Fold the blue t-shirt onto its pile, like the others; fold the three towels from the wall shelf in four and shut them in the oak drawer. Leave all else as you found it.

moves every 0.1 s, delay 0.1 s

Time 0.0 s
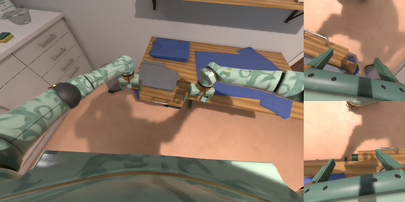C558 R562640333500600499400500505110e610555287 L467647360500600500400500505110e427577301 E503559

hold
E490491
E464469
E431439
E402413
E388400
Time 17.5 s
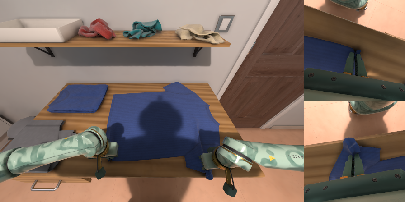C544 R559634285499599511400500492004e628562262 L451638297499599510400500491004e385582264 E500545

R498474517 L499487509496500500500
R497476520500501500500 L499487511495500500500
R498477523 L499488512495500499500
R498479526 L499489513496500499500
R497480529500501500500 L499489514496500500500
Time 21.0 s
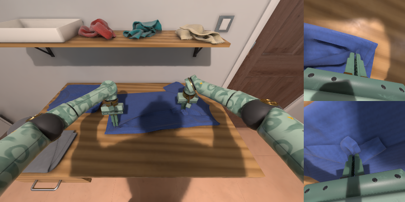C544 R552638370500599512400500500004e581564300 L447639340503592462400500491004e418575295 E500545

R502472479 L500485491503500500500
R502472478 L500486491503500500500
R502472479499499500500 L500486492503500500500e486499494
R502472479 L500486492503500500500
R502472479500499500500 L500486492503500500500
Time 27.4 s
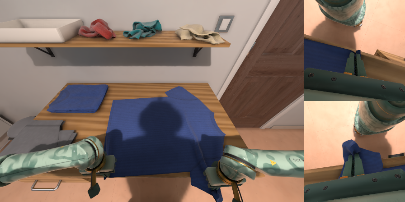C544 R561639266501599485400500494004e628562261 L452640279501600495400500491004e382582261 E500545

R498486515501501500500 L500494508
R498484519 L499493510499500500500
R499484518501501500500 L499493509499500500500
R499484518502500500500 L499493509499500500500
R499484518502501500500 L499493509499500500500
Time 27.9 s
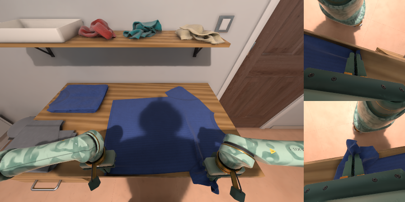C544 R561633273501599486400500496004e628559263 L451638283501600493400500491004e383580264 E500545

R498484519 L499493509498500500500e502499504
R498484519501501500500 L499493509
R498484518 L499494509499500500500
R498485518502501500500 L499493510499500500500
R498485520 L499494510498500500500
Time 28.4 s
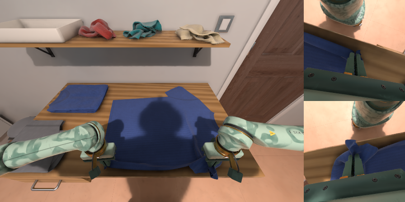C544 R560625284500599489400500497004e627555267 L451634288501600491400500491004e383579266 E500545

R498486523501500500500 L499495511497500500500
R498486524 L499495511497500500500
R498486524 L499495511497500500500
R498486524501500500500 L499495510497500500500
R498487524 L499495511497500499500
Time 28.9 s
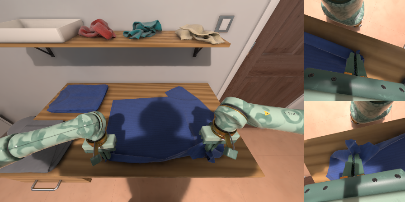C544 R559617296500600490400500497004e624551272 L450631294501599486400500491004e385577270 E500545

R498487524501500500500 L499495511497500499500
R497488524 L499495511497500500500
R498498522501500500500 L499499510497500500500
R498510521502500500500 L499503509497500500500
R498516521 L499505508497500500500
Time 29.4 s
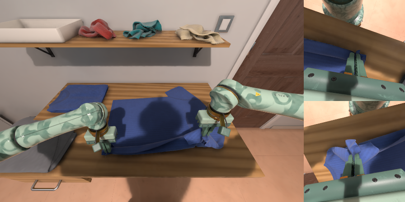C544 R558612309500600491400500497004e620549278 L450629300502598480400500491004e387575274 E500545

R498516522 L499506509497500500500
R498515521501500500500 L499506509497500499500
R499515520502500500500 L500505508497500499500
R499515521 L500504508497500500500
R498515521 L499505509497500500500
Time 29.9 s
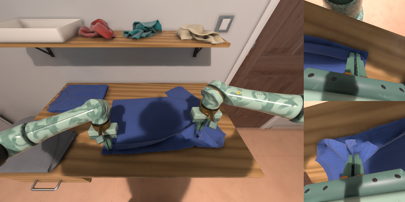C544 R557621321500600493400500497004e615553283 L450633305503596473400500491004e390576277 E500545

R498515521501500500500 L499505509497500500500
R498515521 L499505510497500500500
R498515521 L499505511497500500500
R498515521501500500500 L499506512496500500500
R498514522 L499507512496500500500
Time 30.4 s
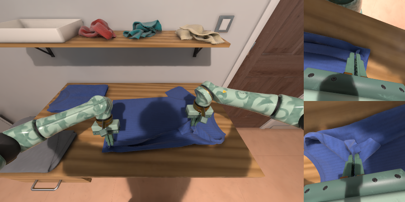C544 R556629333500600494400500497004e607557289 L449635311503594467400500491004e394577280 E500545

R498514522 L499507512497500499500
R498514521 L498507513497500499500
R498513519 L499506512497500500500
R499508512 L500504507
R500502504
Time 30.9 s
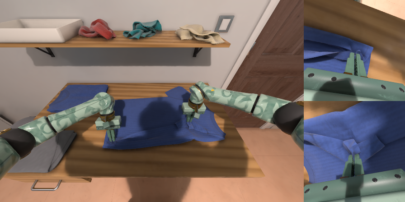C544 R555638345500600494400500497004e598561294 L449639318504592460400500491004e401578284 E500545

hold
L500500499500500500500
hold
hold
hold
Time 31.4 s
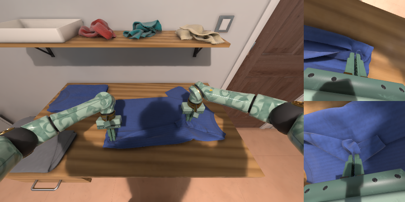C544 R555638346500600495400500497004e597561294 L448640318504591460400500491004e401578285 E500545

hold
R500500506 L500500506496500500500
R500501512500501500500 L499501513492500499500
R499502514500502500500 L499501516490500499500
R500502514 L499501516490500500500
R500502514501501500500 L499500516491500500500
